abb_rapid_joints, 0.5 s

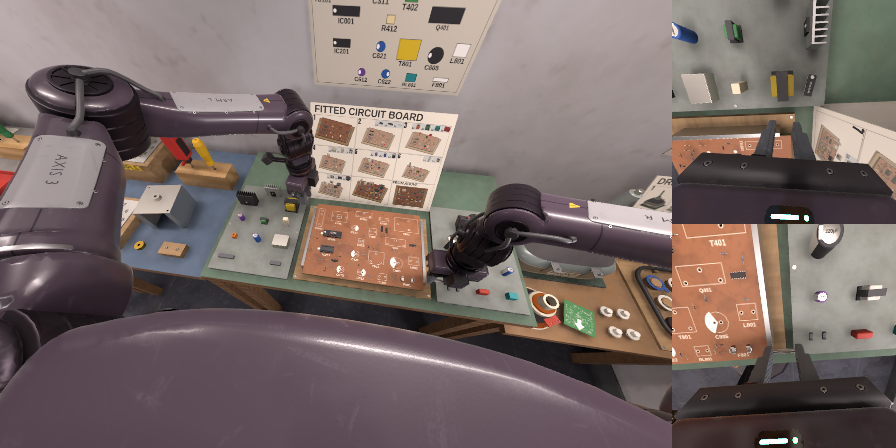R joints 98 59 -119 129 -70 -11 -24, 338 -223 64, 0 -1 -100, 2 -100 1, 31. L joints 96 29 -115 82 -68 9 46, 541 169 70, 0 -1 -100, 99 -13 0, 23. Torso joints 745. Base. Camera 124 9 628, 51 8 -86, 15 -99 0
T_ROB_R: MoveAbsJ [98.0,58.7,-118.8,128.9,-70.3,-10.7,-23.6], vmax, fine, tool0;
T_ROB_R: g_MoveTo 30.9;
T_ROB_L: MoveAbsJ [96.2,29.4,-115.0,81.8,-68.5,8.5,45.5], vmax, fine, tool0;
T_ROB_L: g_MoveTo 22.7;
Set_torso [744.8];
Set_base [0.0,0.0,0.0];

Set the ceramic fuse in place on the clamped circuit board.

T_ROB_R: MoveAbsJ [94.7,47.8,-115.6,127.8,-70.3,-10.8,-13.0], vmax, fine, tool0;
T_ROB_R: g_MoveTo 21.1;
T_ROB_L: MoveAbsJ [94.0,26.8,-119.1,66.7,-65.6,13.5,30.8], vmax, fine, tool0;
Set_torso [749.2];
